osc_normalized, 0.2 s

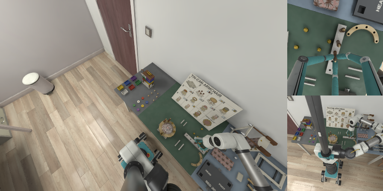R 448 -225 878, 0 0 -100, -96 26 0, 7, tips 0 -10 199, 9 5 199, -9 5 199. Base. Camera 114 38 1772, 30 33 -89, 74 -68 -1

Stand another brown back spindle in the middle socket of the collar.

[-0.008, 0.064, 0.117, 0.001, 0.003, 0.056, 1.00, 0.000, 0.000, 0.000, 0.000, 0.000, 0.000, 0.000, 0.000, 0.000, 0.000, 0.000, 0.000]
